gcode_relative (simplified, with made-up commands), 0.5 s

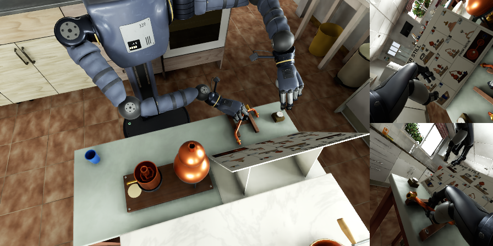R 513 298 29, 41 37 -83, 68 49 55, 6, tips 15 36 124, 23 57 125, 7 57 125, -10 40 61, -21 40 55. L 605 380 198, 36 10 -93, -82 50 -26, 30, tips 14 -24 124, 24 -69 125, 6 -69 125, -10 -40 66, -22 -39 60. Camera 854 -148 834, -46 21 -86, 45 89 -2

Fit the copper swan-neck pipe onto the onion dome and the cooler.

T1 G91 G1 X-0.1 Y1.1 Z9.8 A0.0 B0.0 C0.0 S0.0
T1 M100 (ring) 0.1 0.9 -3.5
T1 M100 (little) -0.7 0.6 -2.7
T2 G91 G1 X0.0 Y0.0 Z0.0 A0.0 B0.0 C0.0 S30.0
